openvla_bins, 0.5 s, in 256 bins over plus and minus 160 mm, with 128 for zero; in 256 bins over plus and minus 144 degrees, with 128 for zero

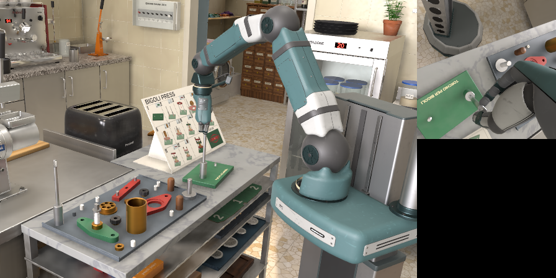R -9 -36 1513, 2 56 83, -12 82 -55, 3, tips 14 33 124, 16 59 125, 6 44 66. Base. Camera 670, 6 -94 -33

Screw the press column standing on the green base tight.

125 127 130 125 181 146 0 128 128 128 128 129 128 128 128 126 128 128 128
